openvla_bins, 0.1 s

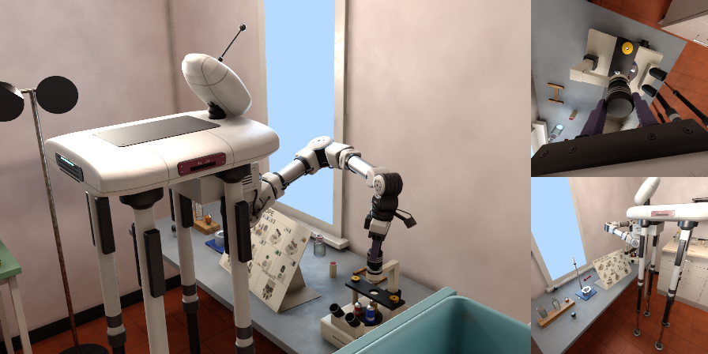R 327 227 1579, -8 92 38, -37 32 -87, 45. Base. Camera 1026, -3 -94 -33

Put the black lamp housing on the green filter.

128 130 129 128 128 128 88 128 128 128
